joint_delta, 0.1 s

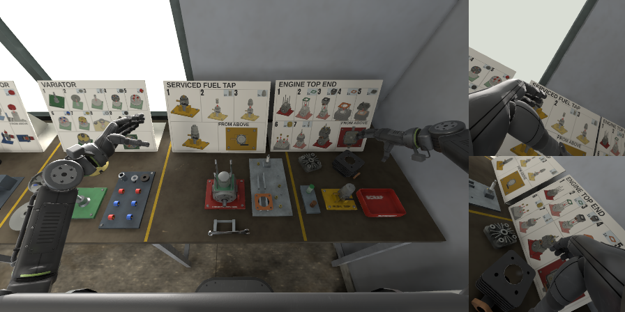R joints 66 60 -88 42 147 -53 -86, 567 -497 137, 12 9 -99, 76 63 15, 81, tips 12 -18 100, 18 96 100, 4 97 101, -10 97 98, -24 94 81. L joints -7 33 14 117 84 -38 32, 504 254 299, 38 -90 -22, -92 -35 -17, 81, tips 13 10 103, 18 -89 104, 3 -89 105, -11 -90 102, -24 -88 86. Torso joints 813. Base. Head 0 53. Camera 127 -1 675, 60 0 -80, 0 -100 0

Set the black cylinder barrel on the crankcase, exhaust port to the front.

R425460578436493511474500t500500500i500500500m500500500r500501500l500500500 L500500501501500500501500 B500500500
